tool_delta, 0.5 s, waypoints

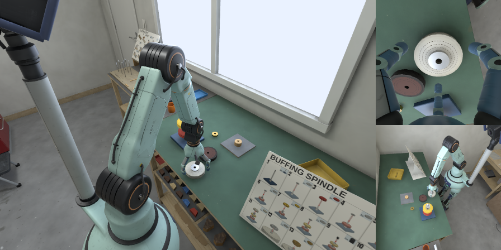R -13 781 685, 0 100 0, -93 0 36, 115, tips 0 -66 147, 57 33 146, -57 33 147. Base. Camera 824, -4 61 79, 100 6 0

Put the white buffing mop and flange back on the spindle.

R500500524500500500501t500499500i500500500m500499500 B500500500
